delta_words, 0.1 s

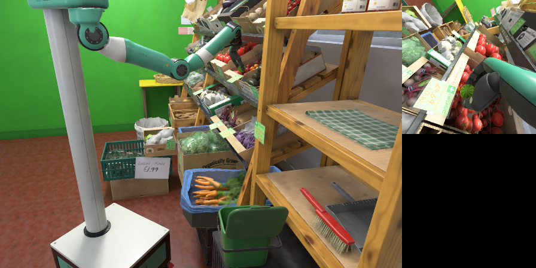R 244 229 1663, 49 87 11, -16 -3 99, 38, tips 22 27 153, 30 87 155, 6 85 154. Camera 1450, 0 38 93, 100 0 0

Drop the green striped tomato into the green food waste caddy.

R left 16 up 24 near 2 tipaway 0 close 15t500504499i500497499m500499500
